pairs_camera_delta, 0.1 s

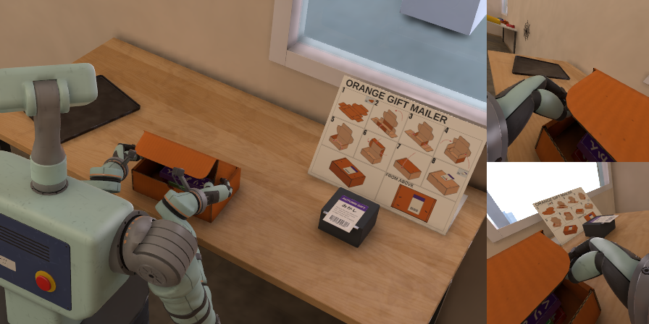R -65 54 1801, 0 -29 96, 100 6 2, 3, tips 15 31 104, 19 48 106, 3 45 105. L -271 -25 1873, 70 -3 72, 61 55 -57, 0, tips 12 -32 104, 18 -45 106, 3 -44 105. Base. Camera 1323, 6 -76 -65

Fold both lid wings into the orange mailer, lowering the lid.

R: position x=+0 y=+0 z=+2 rotation rx=-0.3 ry=-0.4 rz=-0.1 grip=+4 thumb thumb_x=+0 thumb_y=-2 thumb_z=+0 index index_x=+0 index_y=+2 index_z=+0 middle middle_x=+0 middle_y=+3 middle_z=+0 | L: position x=+2 y=+2 z=+1 rotation rx=-0.6 ry=+0.5 rz=+0.5 thumb thumb_x=+3 thumb_y=-17 thumb_z=-7 index index_x=-2 index_y=+18 index_z=-8 middle middle_x=+0 middle_y=+6 middle_z=-3 | base forward=+0 left=+0 turn_left=+0.0
